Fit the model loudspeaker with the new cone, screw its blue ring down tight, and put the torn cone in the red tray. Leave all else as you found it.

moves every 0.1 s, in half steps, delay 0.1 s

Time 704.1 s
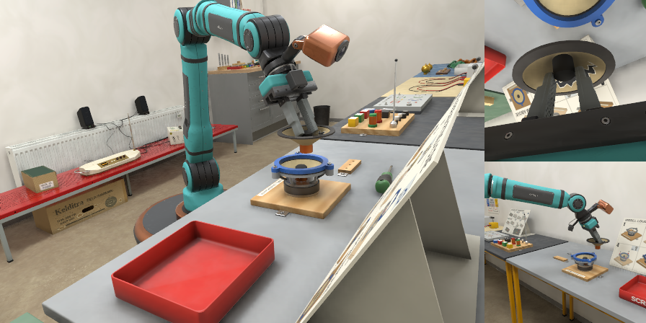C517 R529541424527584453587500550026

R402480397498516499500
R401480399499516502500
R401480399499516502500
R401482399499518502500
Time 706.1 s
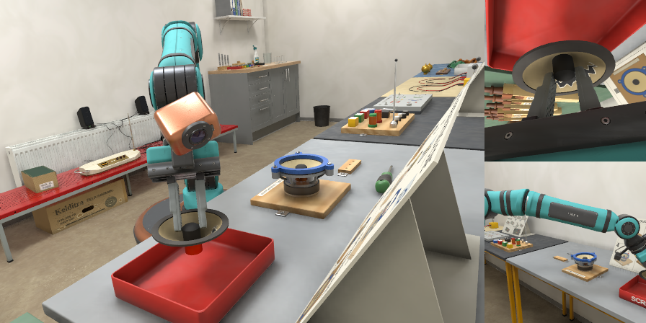C517 R478563371506584446599501513026

hold
hold
hold
R502496504
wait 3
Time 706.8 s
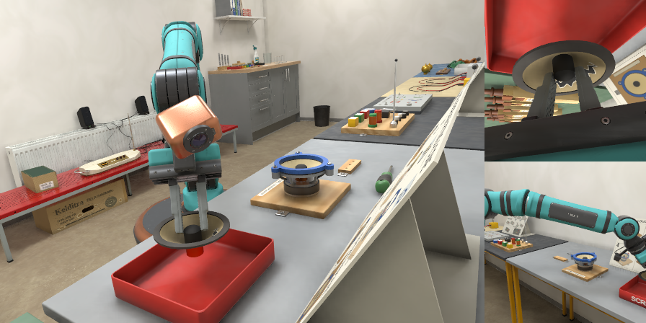C517 R478563371506584446599501513026

hold
R501500503
R501506503
R502518504
R501528503
R501538503
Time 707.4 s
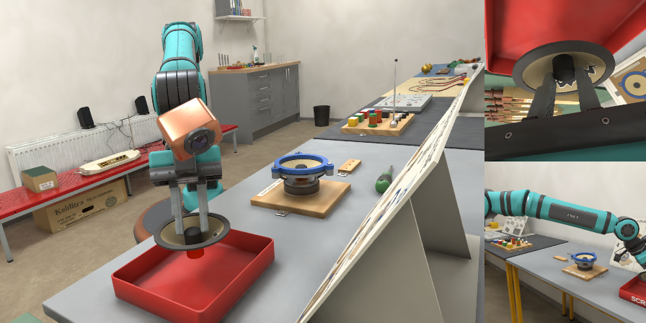C517 R478564371506584446599501513026

R501542503
R501538503
R501528503
R501518503
